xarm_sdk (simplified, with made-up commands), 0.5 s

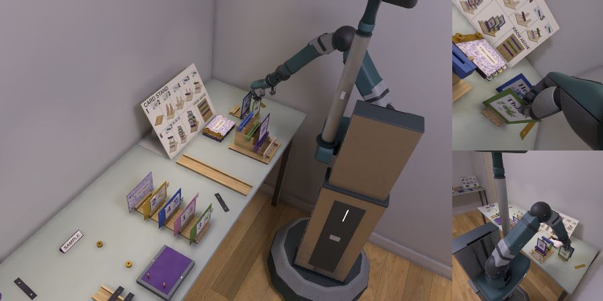R 262 560 142, 16 -2 -99, 15 99 0, 0, tips 15 39 124, 21 51 125, 4 52 125. Base. Camera -1300 210 1279, 69 22 -69, 36 -93 7
arm.set_servo_cartesian([262.3, 560.0, 142.0, 179.8, 9.2, 171.5])
arm.set_gripper_position(0)
arm.move_thumb(15.2, 38.9, 124.1)
arm.move_index(20.9, 51.2, 125.4)
arm.move_middle(4.2, 52.4, 124.6)
base.move(0.0, 0.0, 0.0)

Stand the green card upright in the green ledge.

arm.set_servo_cartesian([262.9, 559.5, 186.4, 179.8, 9.3, 171.6])
arm.set_gripper_position(3)
arm.move_thumb(16.1, 48.1, 120.7)
arm.move_index(20.3, 43.9, 122.6)
arm.move_middle(4.3, 50.8, 123.8)
base.move(0.1, 0.0, 0.0)
